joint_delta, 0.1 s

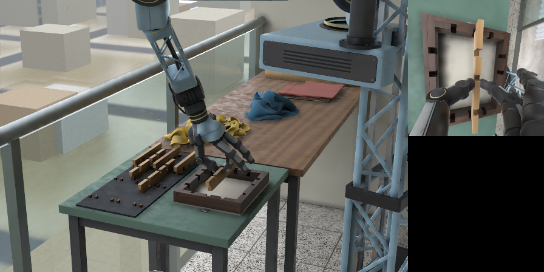R joints -34 85 -38 107 -112 -32 -66, 522 -82 82, -26 -26 -93, -91 -26 32, 5, tips 0 -13 173, 30 95 176, 0 15 178, -30 95 176. Torso joints 864. Camera -656 1460 856, 59 -74 -32, -78 -63 0

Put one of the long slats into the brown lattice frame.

R494530488467471461541495t500523488i500500500m500461477r500500500
